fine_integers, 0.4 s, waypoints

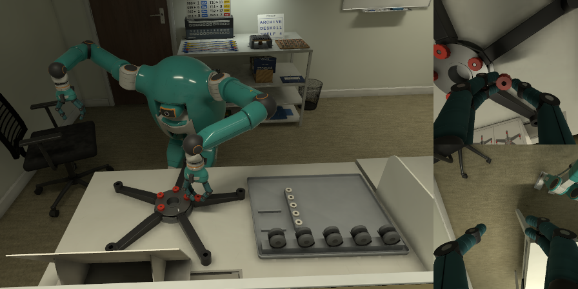R 284 -472 193, 1 0 -100, -35 94 0, 67, tips 0 -43 145, 12 41 147, -12 42 147. L 541 280 94, 1 0 -100, 10 99 0, 18, tips 0 17 145, 12 -19 147, -12 -17 147. Base. Camera 1268 613 872, -78 -27 -56, -31 95 -3
28427,-47186,19251,-5561,30861,-45,6706,0,-4268,14538,1152,4142,14690,-1151,4154,14656,54105,27960,9434,1617,31308,40,1826,0,1710,14524,1152,-1924,14677,-1152,-1728,14652,0,0,0

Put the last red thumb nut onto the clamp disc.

28401,-47169,19257,-5562,30858,-35,6713,0,-4310,14536,1151,4165,14687,-1151,4197,14653,57494,22423,9961,-2731,31157,59,287,0,369,14002,1152,-720,14274,-1152,-715,14324,-19,-14,4
